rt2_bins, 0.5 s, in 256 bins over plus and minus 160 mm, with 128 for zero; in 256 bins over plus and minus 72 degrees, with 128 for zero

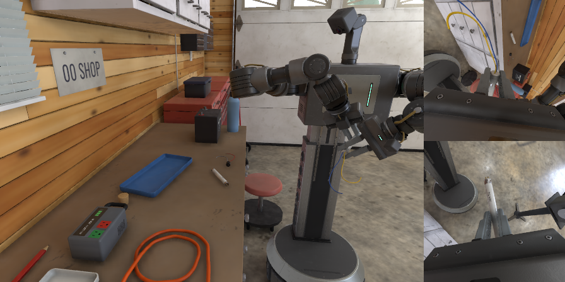R 433 -76 206, -25 57 -78, 46 78 42, 15. L 560 -146 198, -39 -66 -64, -33 -55 77, 18. Camera 1323 -445 492, -93 -12 -34, -13 99 0

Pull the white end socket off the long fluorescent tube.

0 128 128 128 128 128 128 234 134 125 128 128 128 128 255
